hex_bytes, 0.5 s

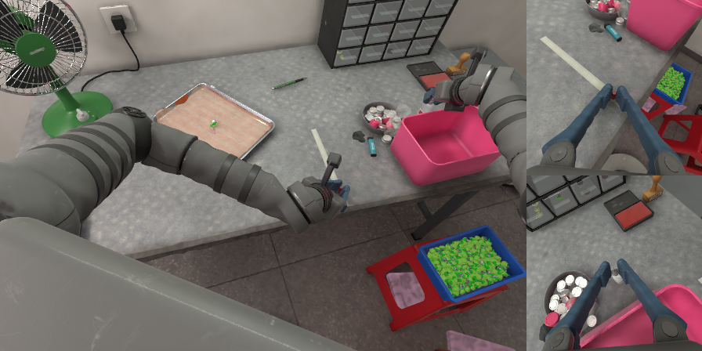R 498 577 656, 12 72 68, 99 0 -17, 13. L 200 641 386, 54 64 55, 71 0 -70, 8. Camera 664, 0 83 55, 100 0 0

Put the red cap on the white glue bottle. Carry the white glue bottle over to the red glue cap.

8F77C76E2800800800EC293B7C571A800800800FFF
